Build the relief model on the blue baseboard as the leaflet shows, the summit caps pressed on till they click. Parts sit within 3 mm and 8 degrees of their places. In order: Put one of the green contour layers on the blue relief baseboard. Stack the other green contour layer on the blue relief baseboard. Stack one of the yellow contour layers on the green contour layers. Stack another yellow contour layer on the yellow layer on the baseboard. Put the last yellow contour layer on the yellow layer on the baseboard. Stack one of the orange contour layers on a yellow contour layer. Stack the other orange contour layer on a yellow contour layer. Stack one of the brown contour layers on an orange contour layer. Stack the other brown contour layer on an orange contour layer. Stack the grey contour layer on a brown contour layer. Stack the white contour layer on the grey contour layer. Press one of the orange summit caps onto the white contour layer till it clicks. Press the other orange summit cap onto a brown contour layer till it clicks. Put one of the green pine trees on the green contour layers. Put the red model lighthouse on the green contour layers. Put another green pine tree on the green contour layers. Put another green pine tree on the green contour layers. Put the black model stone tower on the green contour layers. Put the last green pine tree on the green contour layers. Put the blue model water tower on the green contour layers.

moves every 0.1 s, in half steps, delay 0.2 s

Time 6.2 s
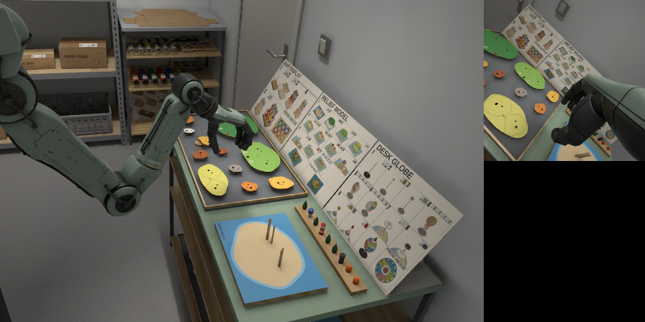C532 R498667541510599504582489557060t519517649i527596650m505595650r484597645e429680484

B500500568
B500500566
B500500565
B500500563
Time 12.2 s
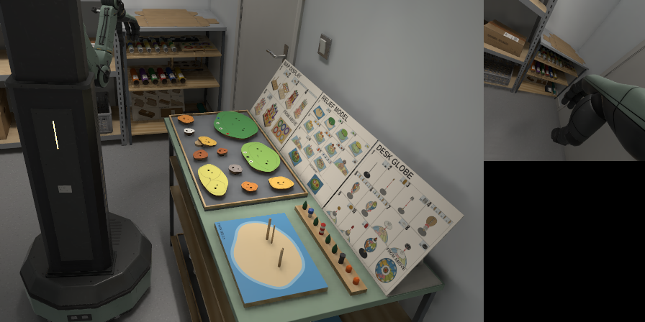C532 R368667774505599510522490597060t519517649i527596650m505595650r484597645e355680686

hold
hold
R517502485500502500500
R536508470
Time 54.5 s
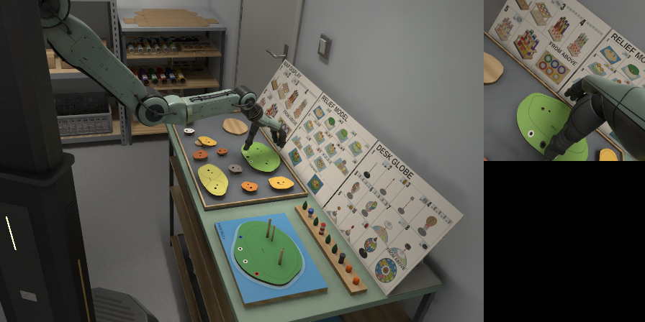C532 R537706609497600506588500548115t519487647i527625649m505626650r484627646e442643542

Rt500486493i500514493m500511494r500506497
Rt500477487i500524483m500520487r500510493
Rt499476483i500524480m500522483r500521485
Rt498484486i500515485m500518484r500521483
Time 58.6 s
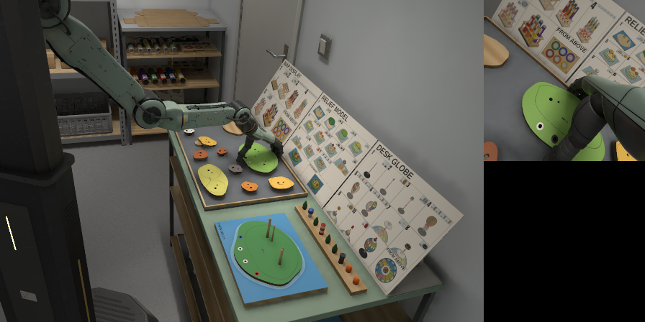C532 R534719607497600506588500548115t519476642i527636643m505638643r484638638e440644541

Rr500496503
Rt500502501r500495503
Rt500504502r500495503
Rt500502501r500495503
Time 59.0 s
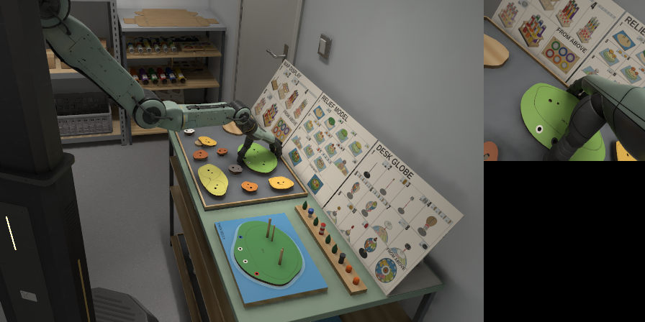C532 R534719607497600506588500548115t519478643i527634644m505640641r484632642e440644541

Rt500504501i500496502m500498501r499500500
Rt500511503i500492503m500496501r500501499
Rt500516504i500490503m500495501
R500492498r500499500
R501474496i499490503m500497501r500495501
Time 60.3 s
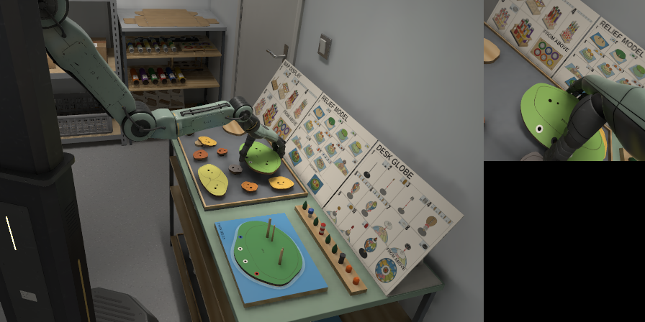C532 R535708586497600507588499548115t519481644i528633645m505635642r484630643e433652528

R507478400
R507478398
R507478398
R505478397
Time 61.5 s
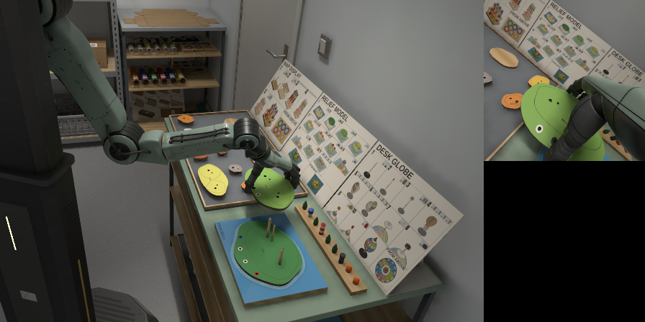C532 R539693518497600506588500547115t520481644i527633645m505635642r484630643e433654503

R505500399
R506498401
R504498411500502500500
R504502423t498513503
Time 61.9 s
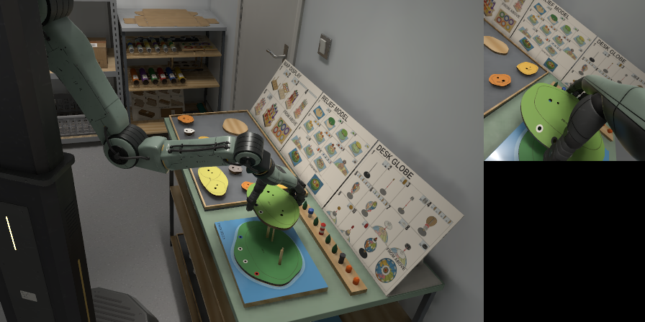C532 R540693495496600506588500547115t520482644i527633644m505635642r484631643e437651494

R502510443
R503520464
R499520482
R499508494
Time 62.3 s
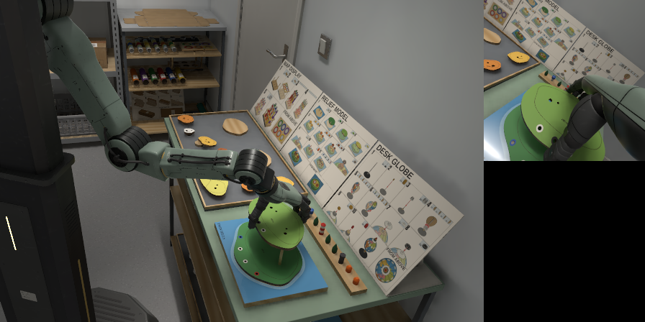C532 R541694480496600507589500546115t519482644i527634644m505635642r484631643e439648488

hold
hold
Rr501494502
R500500500
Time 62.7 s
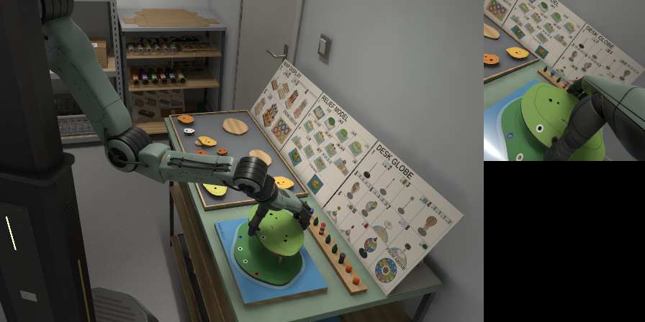C532 R541696479496600506589500546115t519482644i527633644m505635642r484631643e439648488

hold
hold
hold
R498500502498502500500
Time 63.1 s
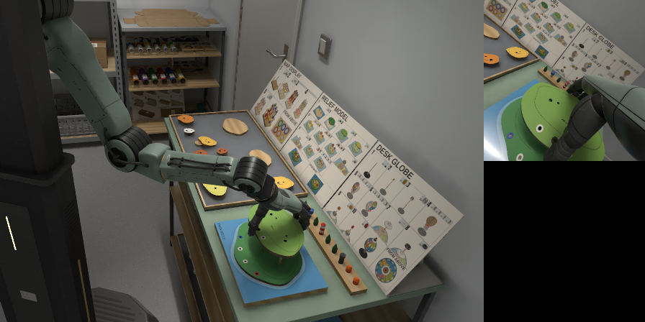C532 R541697479496600506589500546115t519482644i527633644m505635642r484631643e439648488

R496502501498506498500
R496508501t497512503r502493502
R498510500
R500512500
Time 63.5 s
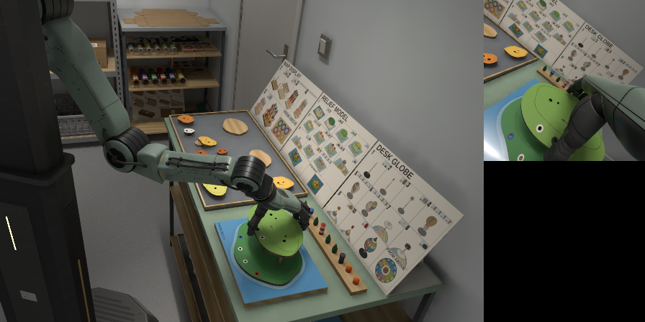C532 R541698479498600506590500544115t519482644i527633644m505635642r484630643e438650489

R500514500
R500518500
R500520500
R500522500t499513503r501493502
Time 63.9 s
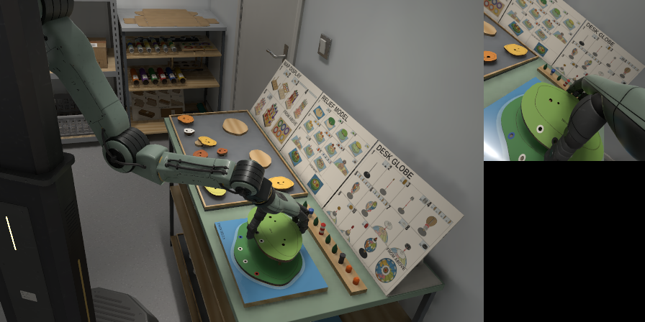C532 R541701479497600506590500544115t518481644i527633645m505635642r484630643e437650489

R498522500
R498524500500500500500
R500526500
R500524500
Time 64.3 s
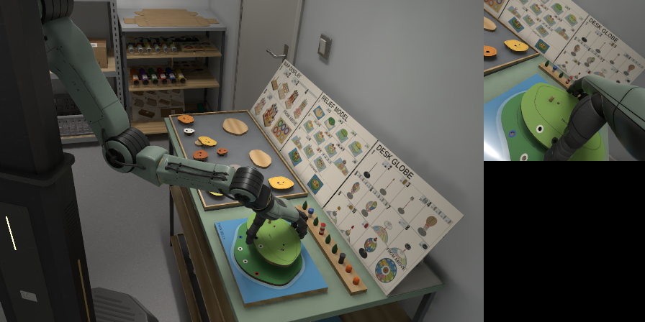C532 R541706479497600506590500544115t519481644i527633645m505635642r484630643e437650489

R500520500
R500518500
R498518500
R498516500
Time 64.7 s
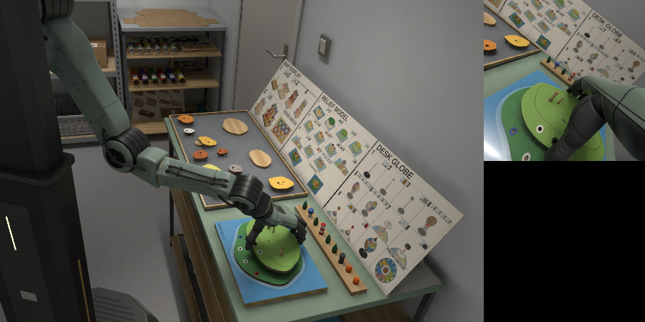C532 R541712479497600506590500544115t519481644i527633645m505635642r484630643e438649489

R500514500
R500510500
R500508500
hold
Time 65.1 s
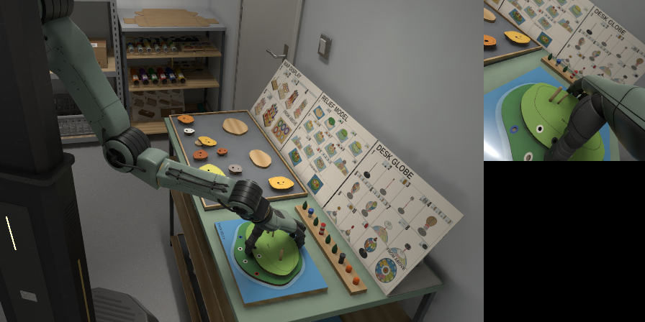C532 R541715479497600506590500544115t519481644i527633645m505635642r484630643e438649489

hold
Rt500513503i499492503
hold
Rt500509502i500494502m500499500r500495502
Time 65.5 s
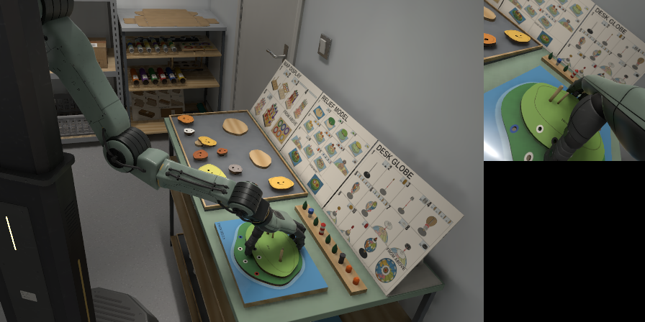C532 R541716479497600506590500544115t519481644i527633645m505635642r484630643e438649489

R500500500t499503501i500497501m500499500r500498501
Rt499499500i500499500m500501500r500500499
Rt499499499i500500499m500501499r500500499
Rt499499499i500501499r500501499
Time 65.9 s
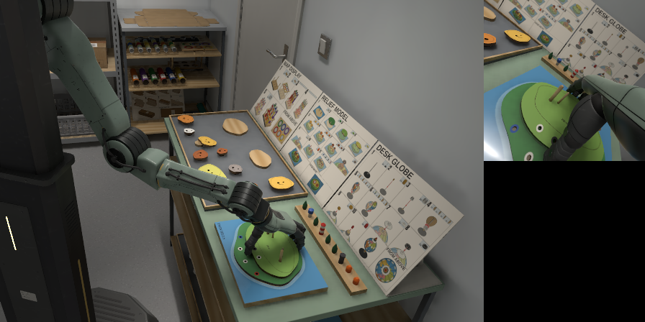C532 R541716479497600506590500544115t520480644i527634644m505635642r483631643e438649489

Ri500501499m500502498r500502499
Rt498497498i500503498m500504497r501503498
Rt498497498i500503498m500503498r501503498
Rt501495498i500504498m500502500r500504498
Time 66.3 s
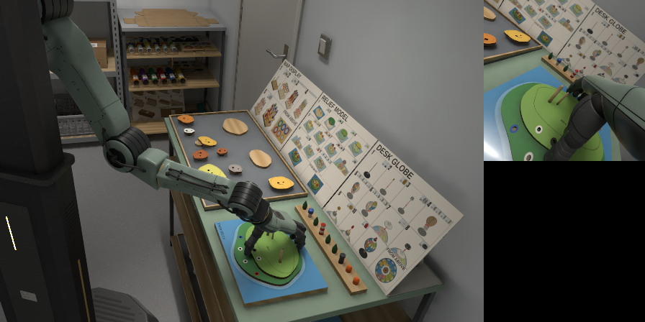C532 R541716479497600506590500544115t518479642i527635643m505638640r484633641e438649489

Rt501496498r500506496
Rt501497498m500500501
Rm500499501
hold
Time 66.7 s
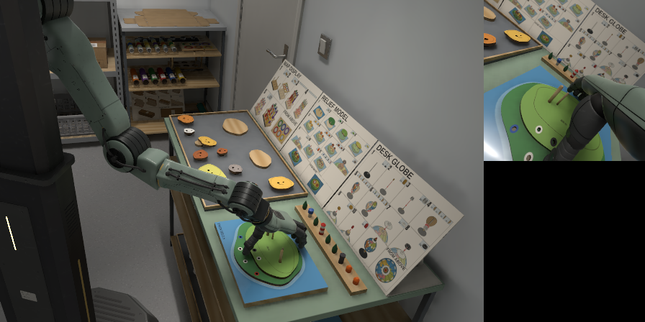C532 R541716479497600506590500544115t519473639i527639641m505640640r484639637e438649489

Rt501500500m500500501
R498498502
R492486513
R485476528
R473478546
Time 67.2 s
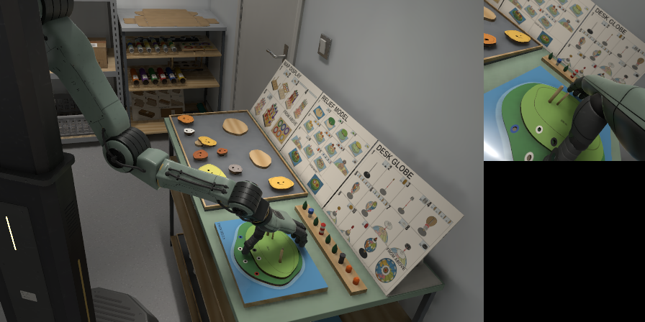C532 R540714480497600506590500544115t520473639i527639641m505640641r484640637e437650490

R464488564
R457494577500502502500
R451494586
R449492590
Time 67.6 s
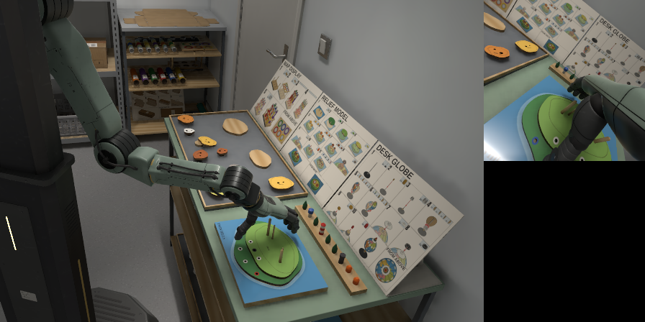C532 R533711493497600505590500543115t520473639i527639641m505640641r484640637e427656497

R448492592502500500500
R448492592
R448492592
R448492592502502502500
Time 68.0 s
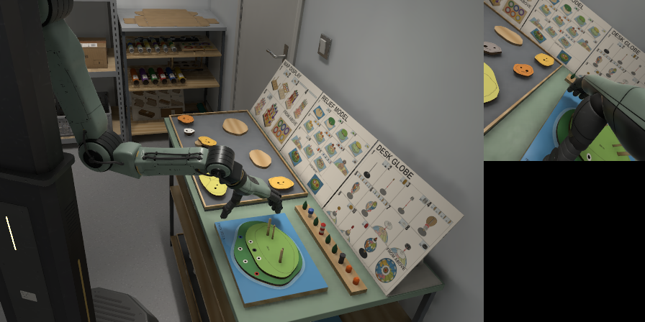C532 R521709514498600506591500542115t520473639i527639641m505640641r484640637e412662505

R449492590
R449492590
R448492592502500500500
R450492590
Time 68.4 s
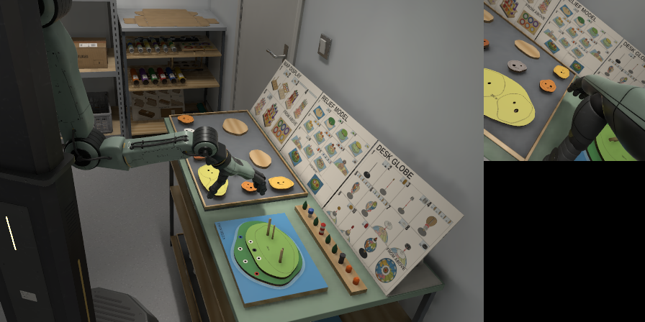C532 R509707534497600506591500541115t520473639i527639641m505640641r484640637e401664509

R453492587
R457494579502500500500
R461494568
R467494555
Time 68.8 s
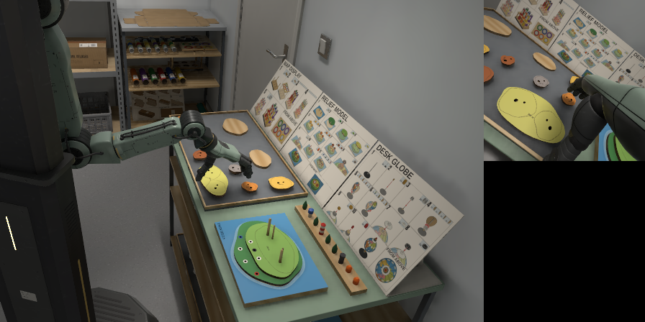C532 R498705553497600506591500541115t520473639i527639641m505640641r484640637e393665510

R476494542
R487498524
R497500507
hold
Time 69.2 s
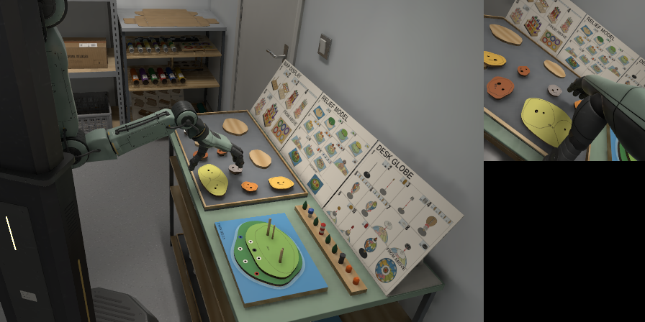C532 R493704563497600506591500541115t520473639i527639641m505640641r484640637e391665510

hold
hold
hold
hold
Rt500503502i500495503m500497502r500497502
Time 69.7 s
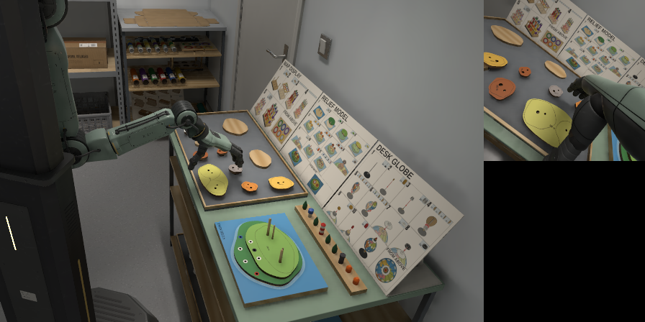C532 R493704563497600507591500541115t520473639i527639641m505640641r484640637e391665510

Rt500507504i500492505m500493505r500493505
R500500500500502500500t500510506i500489506m500490506r500491506
Rt500509506i500489506m500489506r500490506
Rt500506504i500489504m500489504r500489504
Rt500505502i500494502m500490502r500490502
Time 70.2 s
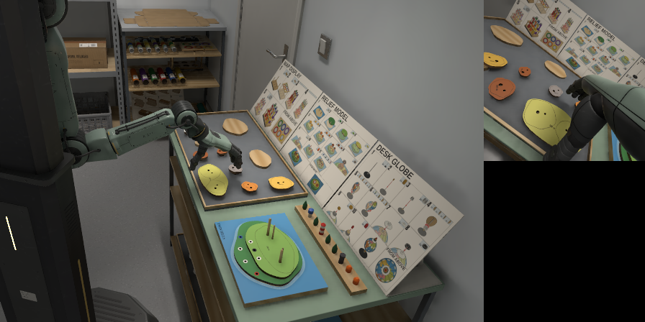C532 R493704563497600507592500540115t519481644i527630647m505631647r484632642e391665510

Rt500507502m500497501r500497501
Ri500498500m500497500r500497500
Rt500502501
Rt500501500m500498500
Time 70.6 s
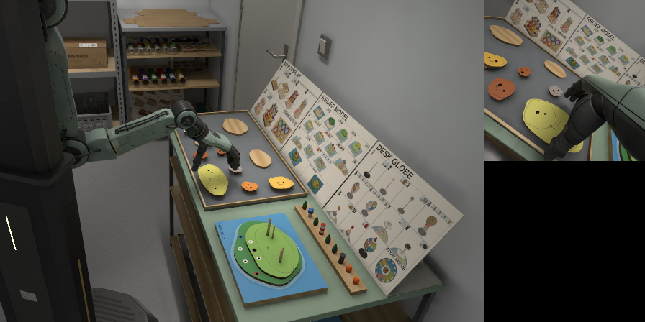C532 R493704563497600507592500540114t519489648i527622650m505622650r484623645e391665510

R500510500t500503500
R500526500
R498538500
R498546500
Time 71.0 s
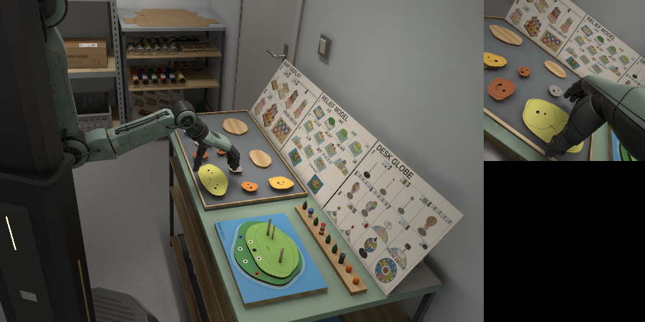C532 R493706563497600507592500540108t520492648i527619650m505619650r484620645e391665510

R504542501
R511528504
R515518507
R513516507
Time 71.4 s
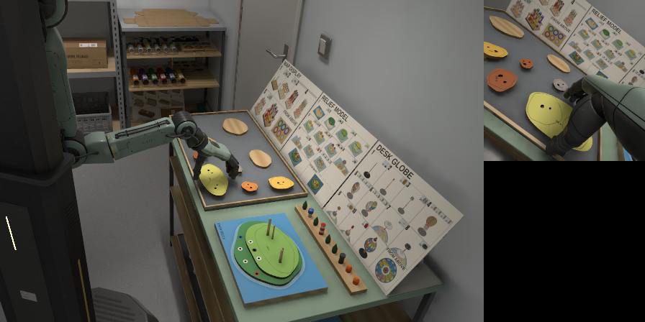C532 R493715563497600506592500540107t520493648i527619650m505619650r484620645e391665510

R509512504
hold
R502502500t500502501
Rt500503501
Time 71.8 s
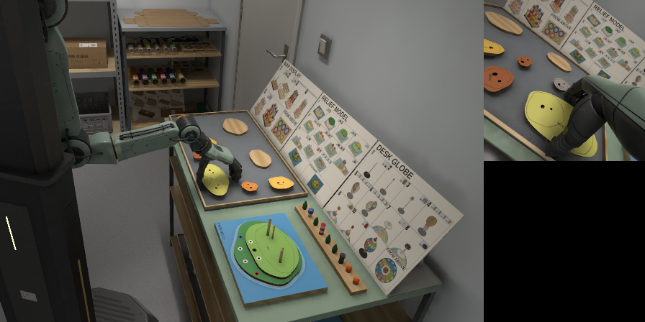C532 R496718564497600506592501540110t520491648i527619650m505619650r484620645e393664511

R500502500
Rt500504501
Rt500505501
Rt500507501i500496500m500496500r499496500
Ri500494500m500495500r499494500
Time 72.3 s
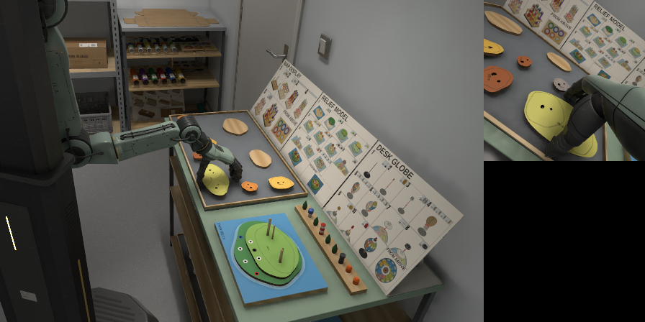C532 R496718564497600506592501540110t520491648i527619650m505619650r484620645e393664511

Rt500507500i500494500m500495500r500494500
Rt500507500i500494500m500495500r500494500
Rt500501500i500494500m500495500r500494500
Ri500494500m500495500r500494500
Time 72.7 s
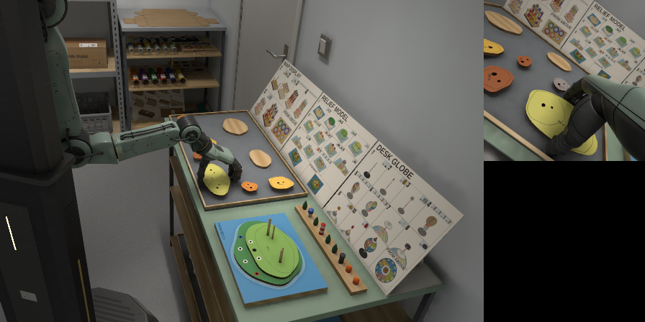C532 R496718564497600506592501540096t520498648i527612650m505613650r484613645e393665511

Ri500499500m500495500r500494500
Rm500495500r500494500
Rm500495500r500495500
Rt500506501i500497500m500499500
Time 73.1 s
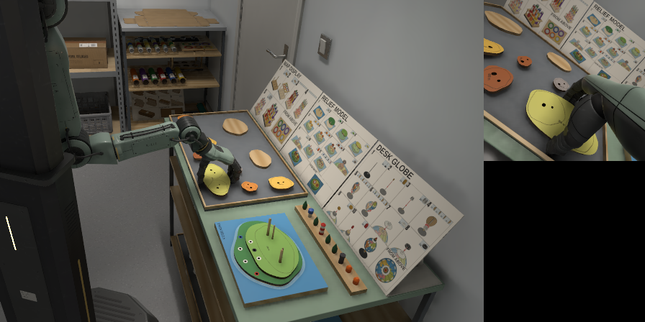C532 R496718564497600507592500540094t520495648i527609650m505607650r484605645e393665511

Rt500513502i500493501m500499500
Rt500520502i500490501m500497500
R500490498t500521501i500490500m500495499r500497500
R502472498i500489500
R508460487t499518501m500494500
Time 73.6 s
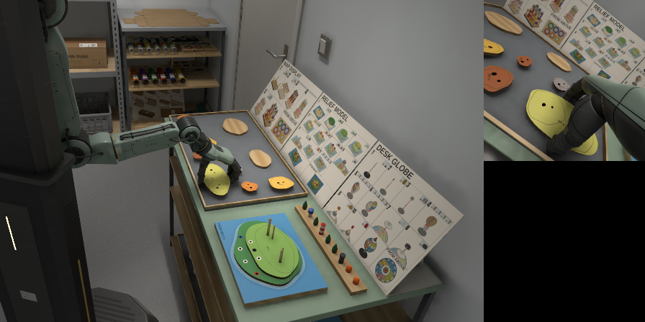C532 R496718564497600507592500540090t520498649i527607650m505607650r484603645e393665511

R518456467m500494500
R529458444
R540464426
R546468415
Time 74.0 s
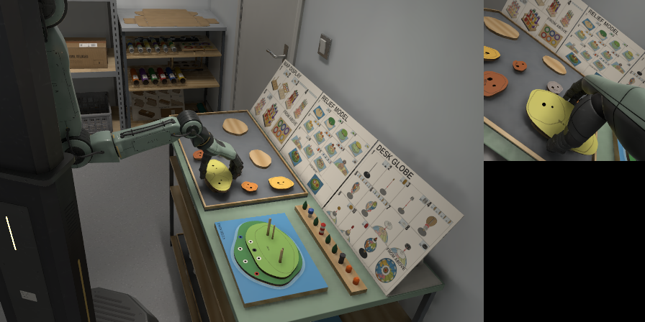C532 R499709559497600507592500540090t520498649i527607650m505607650r484603645e395664511

R549468412
R549468412
R549466412
R550466410
